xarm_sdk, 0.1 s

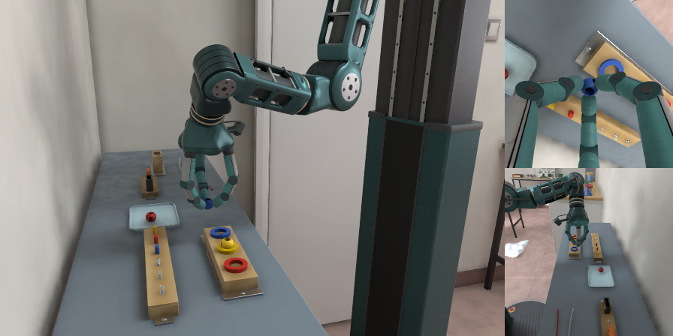R 413 -13 85, 1 -1 -100, 9 100 -1, 16, tips 0 -16 152, 15 9 152, -14 8 152. Camera 669 640 347, -45 -85 -28, -88 47 1
arm.set_servo_cartesian([412.6, -13.5, 84.6, -179.6, 0.3, 174.6])
arm.set_gripper_position(94)
arm.move_thumb(0.0, -16.0, 151.8)
arm.move_index(15.1, 8.7, 151.8)
arm.move_middle(-13.7, 7.9, 152.1)

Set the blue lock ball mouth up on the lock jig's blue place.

arm.set_servo_cartesian([402.9, 11.0, 77.6, -179.6, 0.3, 176.6])
arm.set_gripper_position(10)
arm.move_thumb(0.0, -8.5, 148.2)
arm.move_index(5.2, 2.8, 146.8)
arm.move_middle(-3.8, 2.0, 146.2)
